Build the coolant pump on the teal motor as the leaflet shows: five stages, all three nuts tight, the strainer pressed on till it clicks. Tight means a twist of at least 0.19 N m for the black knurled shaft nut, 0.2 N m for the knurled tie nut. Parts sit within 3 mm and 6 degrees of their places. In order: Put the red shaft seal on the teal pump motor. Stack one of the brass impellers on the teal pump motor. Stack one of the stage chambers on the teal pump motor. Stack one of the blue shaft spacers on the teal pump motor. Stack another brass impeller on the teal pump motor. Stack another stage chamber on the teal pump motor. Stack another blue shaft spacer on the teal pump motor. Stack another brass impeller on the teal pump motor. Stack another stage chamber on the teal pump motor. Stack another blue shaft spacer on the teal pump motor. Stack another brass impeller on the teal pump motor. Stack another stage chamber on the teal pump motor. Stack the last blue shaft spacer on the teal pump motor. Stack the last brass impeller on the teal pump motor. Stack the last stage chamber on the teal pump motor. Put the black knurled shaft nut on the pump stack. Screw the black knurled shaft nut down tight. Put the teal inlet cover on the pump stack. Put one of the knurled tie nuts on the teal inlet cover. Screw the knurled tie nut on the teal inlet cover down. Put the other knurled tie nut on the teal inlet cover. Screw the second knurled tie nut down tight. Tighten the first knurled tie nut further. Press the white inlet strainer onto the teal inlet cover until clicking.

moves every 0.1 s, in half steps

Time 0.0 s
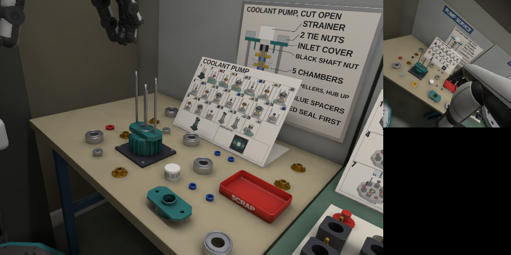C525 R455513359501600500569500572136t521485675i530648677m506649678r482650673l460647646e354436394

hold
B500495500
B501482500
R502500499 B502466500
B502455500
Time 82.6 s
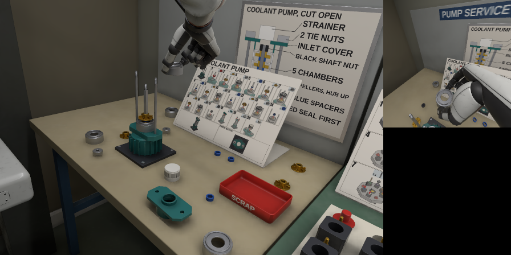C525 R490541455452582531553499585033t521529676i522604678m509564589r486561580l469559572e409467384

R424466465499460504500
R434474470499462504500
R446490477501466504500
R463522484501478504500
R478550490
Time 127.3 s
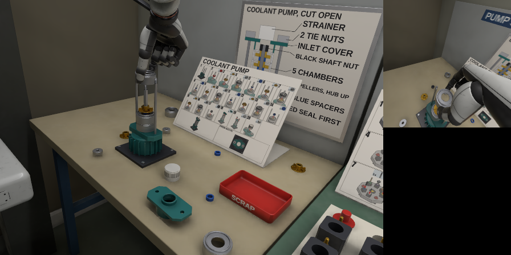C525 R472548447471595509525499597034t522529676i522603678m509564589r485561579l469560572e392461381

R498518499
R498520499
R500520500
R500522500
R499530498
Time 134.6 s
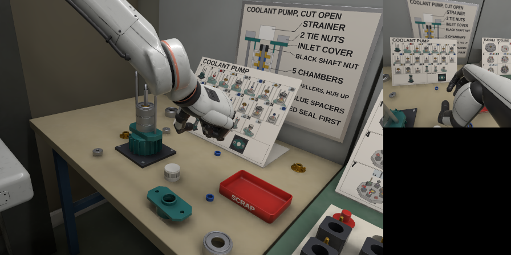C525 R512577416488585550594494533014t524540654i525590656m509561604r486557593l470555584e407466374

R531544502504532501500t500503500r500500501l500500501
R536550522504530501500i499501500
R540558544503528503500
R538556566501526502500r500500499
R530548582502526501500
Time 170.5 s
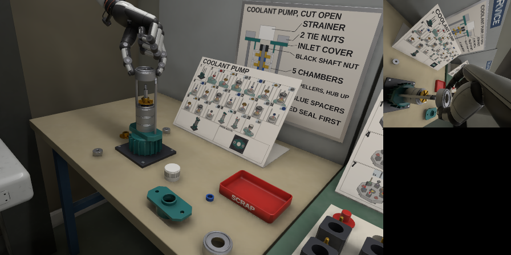C525 R471547448511581443598499518034t522528676i522603678m509564589r485561580l469559572e382461389

Rt502516498
hold
hold
hold
R501506498
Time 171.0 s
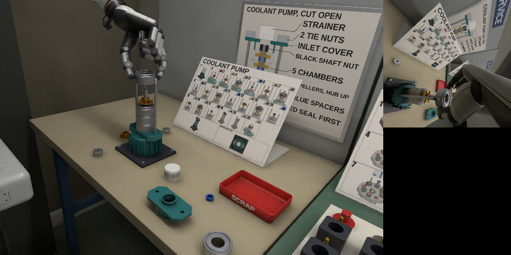C525 R471548448511581443598499518034t523528677i522603678m509564589r485561580l469559572e383461390

R501512496
R501518496
R501522498
R501524498
R501524498
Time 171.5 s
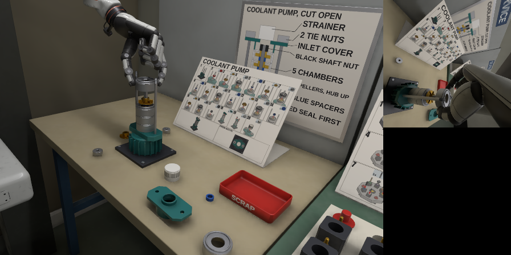C525 R471554448511581443598499518034t523528677i522603678m509564589r485561580l469559572e384461392

R501532498
R498542499
R498542499
R501534498
R501524498
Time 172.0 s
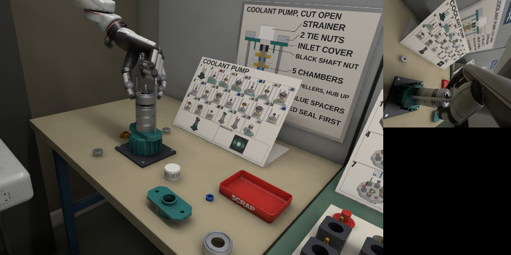C525 R471564448511581442598499518034t523528677i522603678m509564589r485561580l469559572e386462395

R499514498
R498504499
R501500498
hold
hold
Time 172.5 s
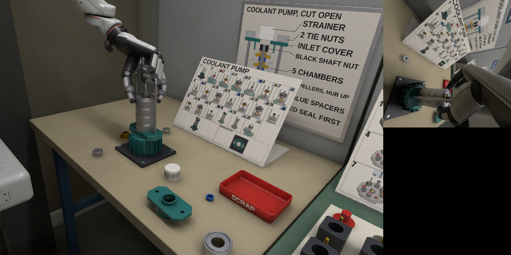C525 R471566448511581443598499518034t522528677i522604678m509564589r485561580l469559572e386463396

R499498498t501512498i501489498
Rt500504500i500496500
Rt500499500i500501500
Rt500499500i500501500
Rt500498500i500501500
Rt500498500i500502500
Rt500494500i500506500m500499503r500499502l500499502
Rt500493500i500508500m500499508r500500505
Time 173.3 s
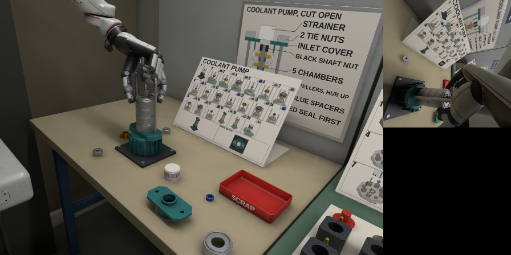C525 R471566448511581443598499518040t522524677i522608678m509563590r485561580l469559573e386463396

Ri500505500m500498510r500498505l501497507
Rt499498500m500499510r500497509l501499504
R501496498m500500508l502497505
R501484498r500499507l501498504
R501464498r500500503l501498504
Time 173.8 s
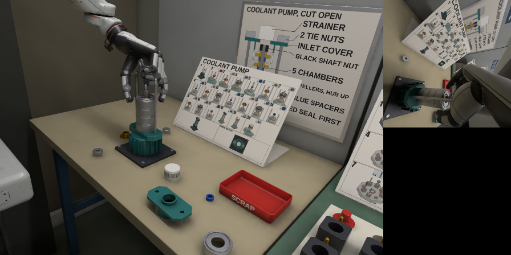C525 R471565448511581443598499518047t521519677i522613678m509562604r486557591l470555581e386462396

R498436499m500500501r500500502l501500502
R498418499r500500501l501501502
R501428498
R501452498l500501502
R501478498
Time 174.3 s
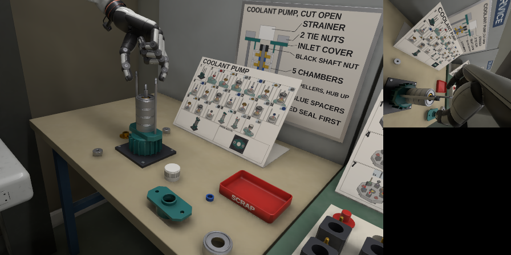C525 R471548448511582443598499518047t521519677i522613678m509562605r486557594l470555584e383461390

hold
hold
hold
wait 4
Ri499502501
Rt500492501i499510502
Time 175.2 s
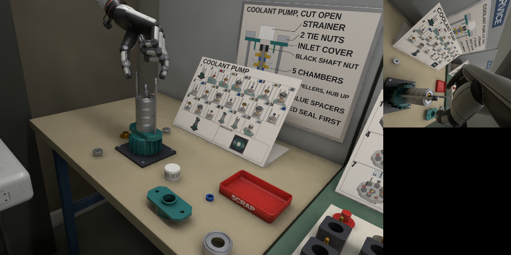C525 R471548448511581443598499518048t521519677i521615679m509562605r486557594l470556585e383461390

Rt500480501i500518501
Rt500472499i500527498
Rt501478498i501524496
Rt500485497
hold
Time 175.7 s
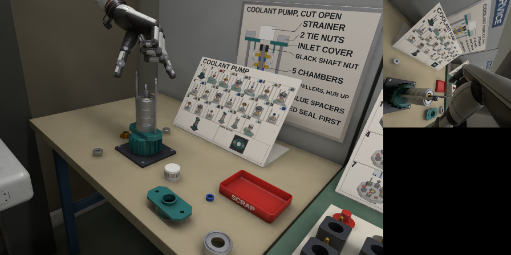C525 R471548448511581443598499518096t521486676i522645677m509562605r486557594l470556585e383461390

Rt500497499
hold
hold
R501484496t500507502i500498501
R504466493502502501500t500513502i500493501
R515458481507508498500t500516501i500489500
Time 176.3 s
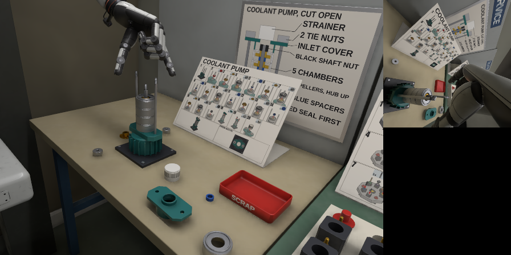C525 R471544448511581443598499517089t521491677i522641678m509562605r486557594l470556585e382461389

R528458466512516495500t500511500i500489500
R538458450516524494500t500509499i500490499
R547458440519528493500t500511500i500489500
R549476439519528493500t500512500i500488500
R546502442516526494500t500512500i500487499
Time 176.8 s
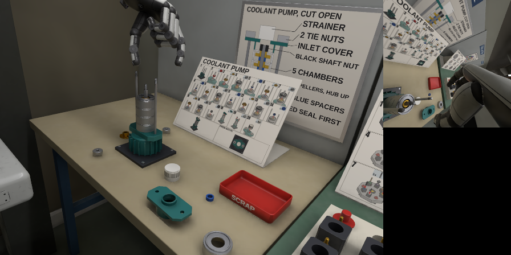C525 R482535435504589455600493495059t522511677i522621678m509562605r486557594l470556585e381460383

R543528447517526492500t500509499i499488494
R542550449517528490500t500509494i500488485
R541568447517528492500t500509487i502488480
R544578443519528493500t500508484i502490486
R545584441519528491500t500503492i502490494
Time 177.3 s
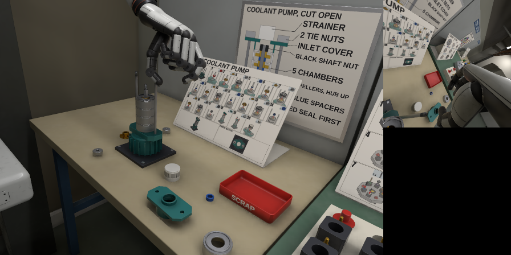C525 R494550422499596471594491468031t522528664i523599657m509562605r486557594l470556585e385460384

R545582441519528491500t502505491i501494500
R545584441519528491500t502510494i500495500
R545584441519528491500t502511495i500498500
R545584441517528490500t499500501
R545584441517530490500t500497500i501496499m500500499r500500499l500500499
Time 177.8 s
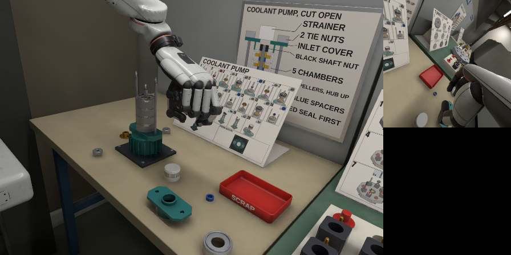C525 R507572407500599488581493442017t524538656i524592657m509562605r486557594l470556585e395463387

R543584441519530491500t500500499i500499500m500500501r501500500l501500500
R542582443520528489500i500499500r500500501
R534572451517526490500t501507498i500497499m500500499r500500498l500500499
R527562462515524491500t501504500i500501500m499500500r499500500l499500500
R519560474508516494500t500502500i500500499l500500499
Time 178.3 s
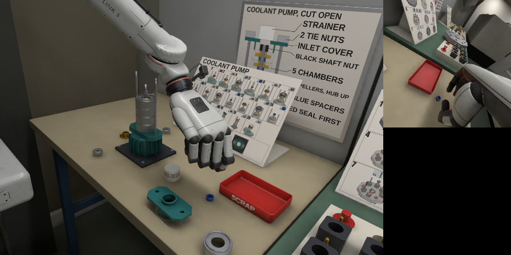C525 R518593394506600505563500423013t524541654i525589656m509561604r486557593l469556584e410468388

R513566483503506497500t500500501i500502501m500500501r500500501l501500501
R504558493
R499546498
R498522501
R498506501
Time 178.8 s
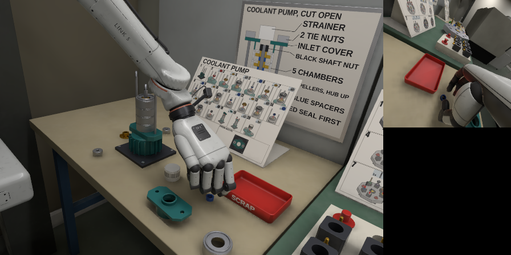C525 R520606392507600506561501421014t524541655i525591657m509561605r486557594l470556585e418472389

hold
hold
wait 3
R498498501
hold
hold
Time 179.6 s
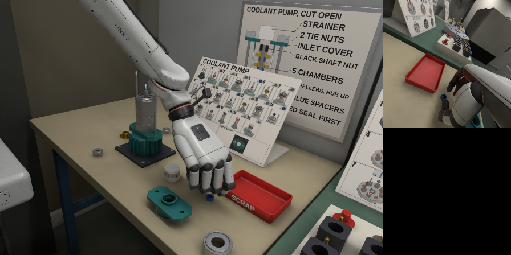C525 R520606392507600506561500421014t524541655i525591657m509561605r486557594l470556585e418472389

hold
R501504496
R503512490
R505520489498500499500
R505524491
R502522494
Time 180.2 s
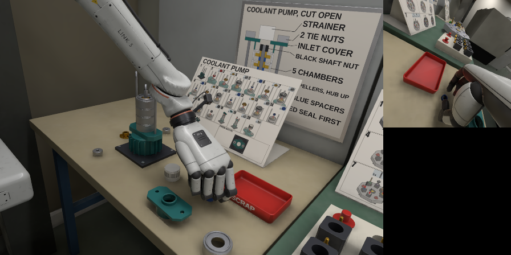C525 R521610390507600505561500421014t524541655i525591657m509561605r486557594l470556585e421474390

R499516498
R498508499
hold
hold
hold
Rt500506500i500495500
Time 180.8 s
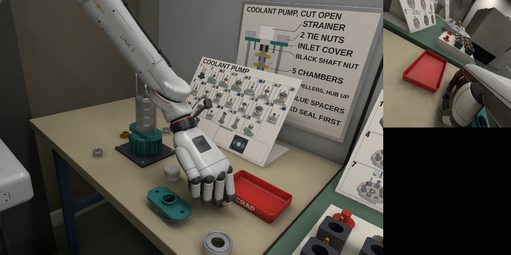C525 R521613390508600505561499421013t524542655i525591657m509561605r486557594l470556585e423475390

hold
Ri500494500
Rt500502500i501494500
Rt500502500i501494500
Rt500502499i501494499
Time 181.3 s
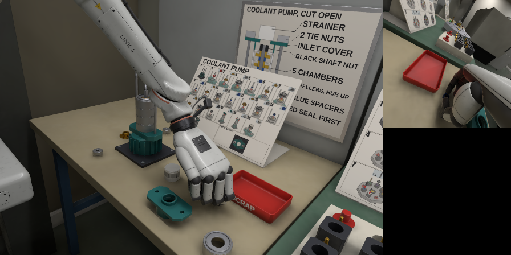C525 R521612390508600505561499421003t524548655i526583658m509561605r486557594l470556585e423475390

Rt500499499i500498499
Rt500502498i500497498m500500498r500500498l500500498
Rt501505497i501496497m500500495r500500496l500500496
Rr500500496l501500496
Rt501507497i501494497m500500495r500500496l501501496
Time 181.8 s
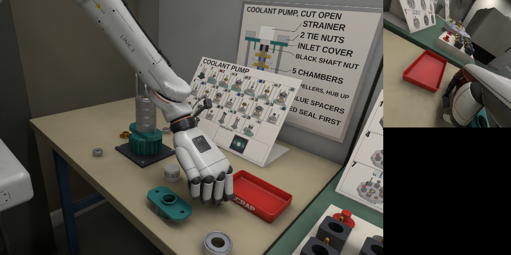C525 R521613390508600505561499421003t525547654i526582657m509561600r486557590l470556581e423475390

Rm500500495r500500496l501501496
Rt500507498r500501496
Rm500500496r500501496l500501497
Rt500506498i501494498m500500496r500501496l500501497
R498490499t500503499i500497499m500501496l500501497
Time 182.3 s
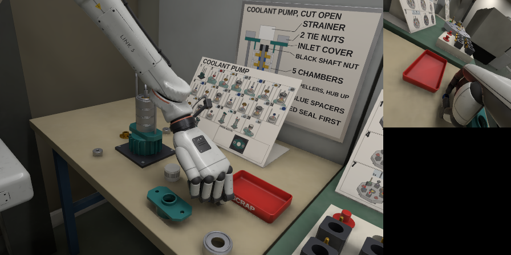C525 R521612390508600505561499421003t524547655i526582657m509562593r486558583l470558575e423475390

R498474499m500501499r499502498l500501499
R495458503m500501501r499502500l500500501
R492446506m500500502r500501501
R489442510500492500500
R488444513500478500500t501504498i501496498
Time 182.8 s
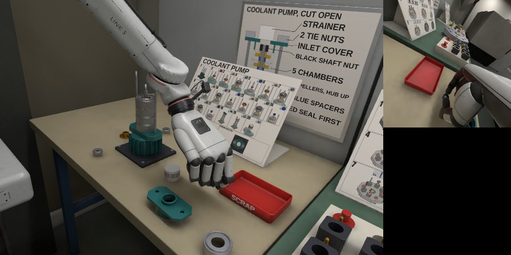C525 R519600392508600505565499424004t524547655i525582657m509562594r486559583l469558576e415470388

R483438518500468500500m500501500
R477422525500464500500t501505498i501495498m500501498r499501499l501501499
R473408530500462500500t501506498m500501497r499501497l500501498
R471406530501462502500i501494497l500501498
R471408530501462502500t500507497m500500498r500501497l500500498
